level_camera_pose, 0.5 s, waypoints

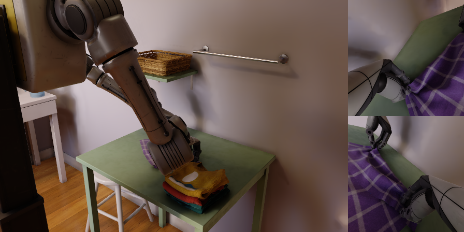R 64 646 1123, 2 100 3, 61 -3 79, 11, tips 16 37 134, 25 63 135, 6 64 135, -11 65 132. L -28 637 1368, -4 100 -1, -96 -4 -28, 0, tips 19 -51 131, 27 -62 136, 5 -58 135, -11 -53 131. Base. Camera 662, 0 36 93, 100 0 0
R516661531502600503561497579011t500500500i500500500m500500500r500500500 L493659592496600499404496472000t500500500i500500500m500500500r500500500 B500500500

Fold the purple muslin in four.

R515662530502600503561497579000t501507500i500490500m500490500r500488500 Lt502481490i495520492m501507496
